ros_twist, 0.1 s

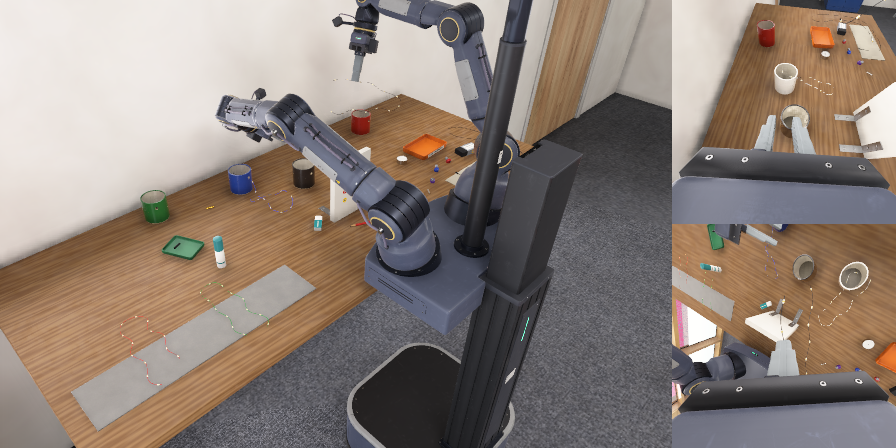R 509 -115 377, -12 36 -92, 45 -81 -38, 0. L 661 64 188, 0 -76 -65, -100 0 0, 23. Base. Camera -553 1012 1011, 56 -56 -61, -70 -72 1

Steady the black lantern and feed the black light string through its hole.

right_twist: {linear: {x: 0.002, y: -0.014, z: -0.224}, angular: {x: 0.00, y: 0.00, z: 0.00}}
right_gripper: {position: 0.000}
left_twist: {linear: {x: -0.003, y: -0.015, z: -0.025}, angular: {x: 0.00, y: 0.00, z: 0.00}}
left_gripper: {position: 0.023}
cmd_vel: {linear: {x: 0.000, y: 0.000}, angular: {z: 0.00}}
